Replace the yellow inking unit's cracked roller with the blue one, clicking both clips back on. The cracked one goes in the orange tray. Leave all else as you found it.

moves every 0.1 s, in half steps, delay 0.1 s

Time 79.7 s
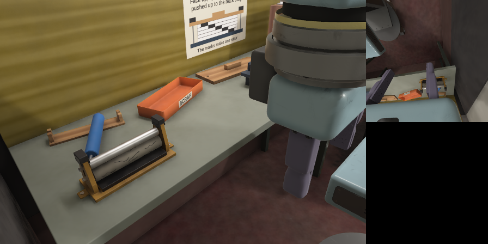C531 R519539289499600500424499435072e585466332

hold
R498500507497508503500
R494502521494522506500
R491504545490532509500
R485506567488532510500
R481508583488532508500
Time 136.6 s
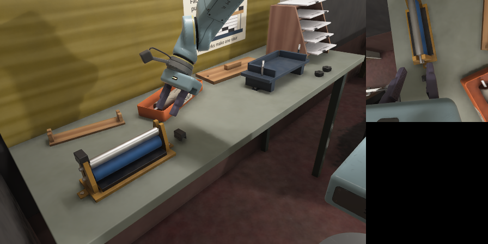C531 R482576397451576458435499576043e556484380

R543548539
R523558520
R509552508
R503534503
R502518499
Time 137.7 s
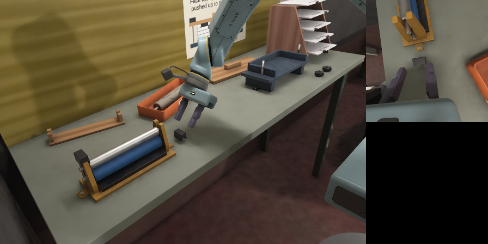C531 R489591403451577458435500576043e554489390

R487524485
R487522485
R490516488
R496510493
R499504496
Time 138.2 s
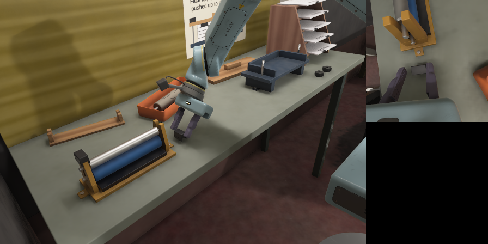C531 R487596400451577458435500576043e551493389

hold
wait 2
R500500500500500500460
R500500500500500500460
R500500500500500500460
hold
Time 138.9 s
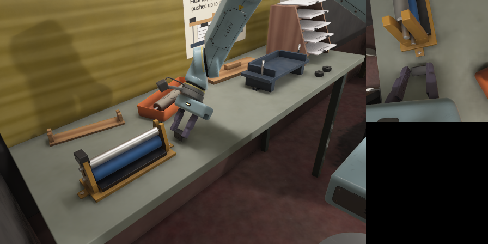C531 R487596400451577458435499576031e551493389

hold
hold
R500496500
R500488500
R500472500
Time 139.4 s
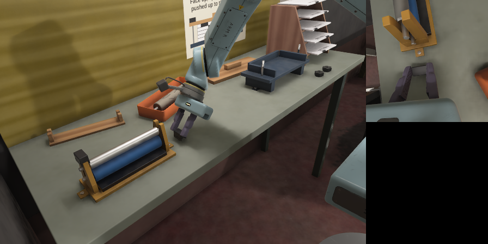C531 R487595400451577458435500576030e551492388

R500452500
R499432498
R497420497
R486426490
R472438475
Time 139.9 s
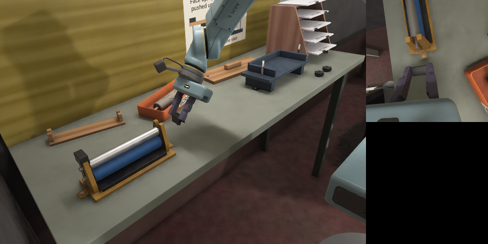C531 R486581400451577459435499576030e557484385

R457460463
R449480457
R457496463
R475504478
R492506494
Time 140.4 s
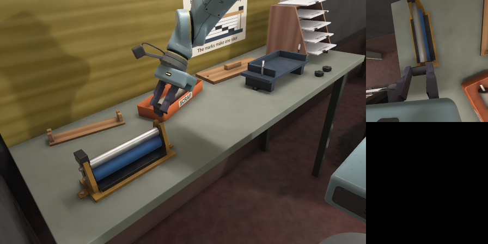C531 R476572390451577458435500576030e556483378

R498504499
hold
R500500500
hold
R500502500499500502500
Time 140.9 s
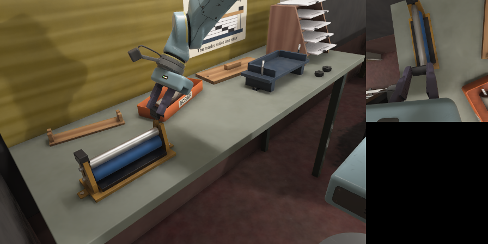C531 R475572390451577458435499576030e555484377

R500504500495500506500e497504503
R500510500495500506500
R500518500495500506500
R500526500
R500528500
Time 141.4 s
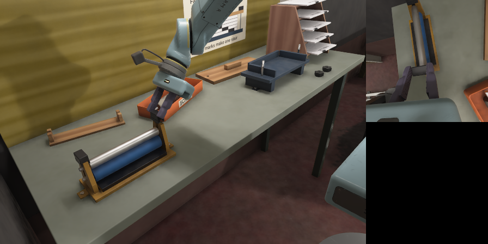C531 R475576390448573456435499576030e554486379

R499524498
R500518500
R500520500
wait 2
R500514500
R500508500
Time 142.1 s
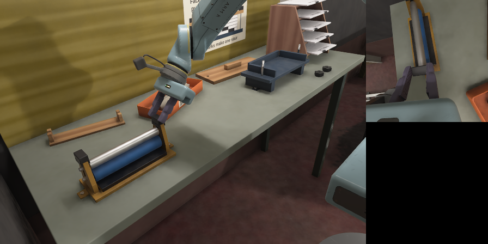C531 R475578390448573456435499576030e553487380

R500502500
R500498500
R500496500
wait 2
R500496500499500502515
hold
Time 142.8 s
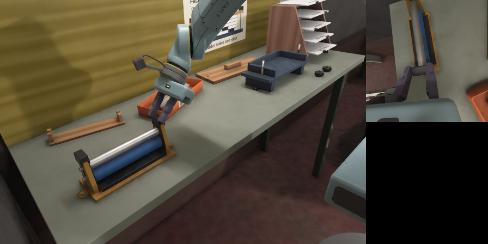C531 R475578390448573456435499576030e553487380

hold
hold
R500500500
R497500503
R498496507
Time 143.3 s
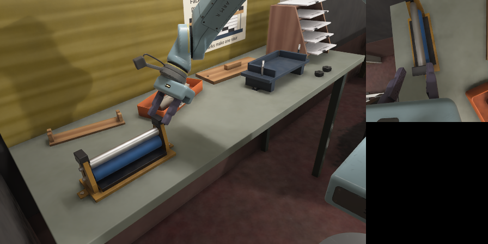C531 R475577390447572456435499576045e554486380

R505490511
R515478516
R526464523
R534454529
R539448532
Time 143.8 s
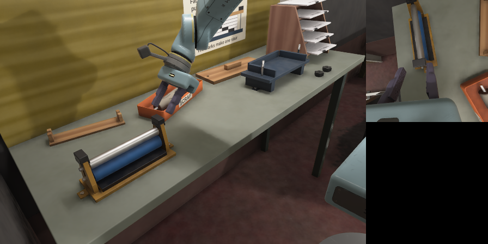C531 R478571394447572456435499576045e557483381

R537448533
R534450529
R528460523
R520474517
R509486510
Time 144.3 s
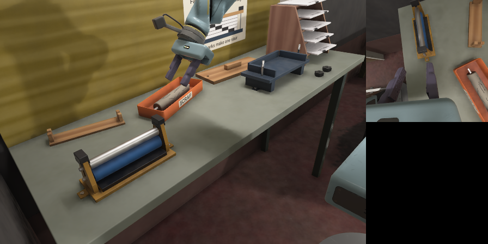C531 R488559402447572456435499576045e567475383

R503494503
hold
hold
hold
hold
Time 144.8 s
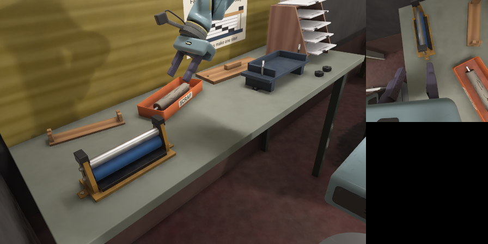C531 R488557403447572456435499576045e568474383

hold
hold
hold
hold
hold
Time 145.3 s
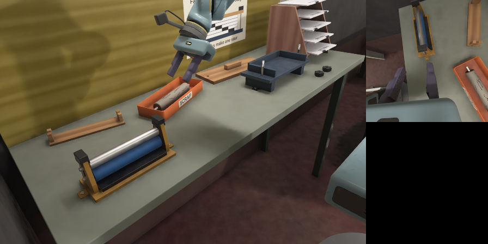C531 R488557403447572456435499576045e568474383

done
